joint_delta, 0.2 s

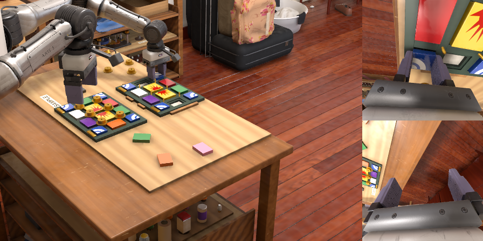R joints 113 45 -87 107 112 -104 66, 460 -203 359, 0 0 -100, 0 -100 0, 94. L joints 95 77 -115 86 93 -71 -32, 458 584 41, 0 0 -100, -64 -77 0, 39. Torso joints 228. Base. Camera 941 -1415 991, -17 85 -49, 98 19 -1

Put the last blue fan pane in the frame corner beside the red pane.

L494498498501494509505515 B500500500
